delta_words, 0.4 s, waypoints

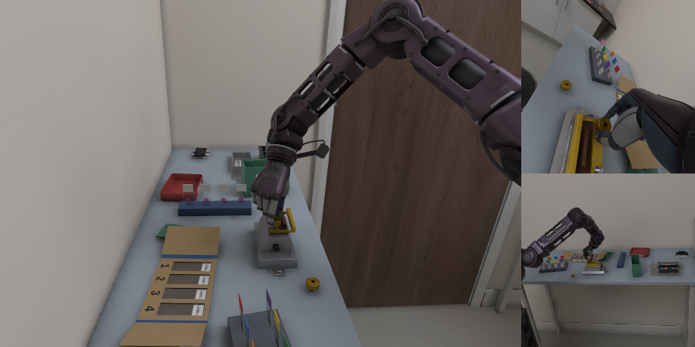R 38 385 634, -1 100 1, -40 1 -92, 11, tips 14 23 104, 13 56 105, 5 38 52, -9 35 47, -18 34 43. Base. Camera 476, 1 41 91, 100 -3 0

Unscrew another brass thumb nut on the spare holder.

R right 1 near 2 cw 4 open 8t499493500i500507500m500499503r501500500l500499500 B500500500
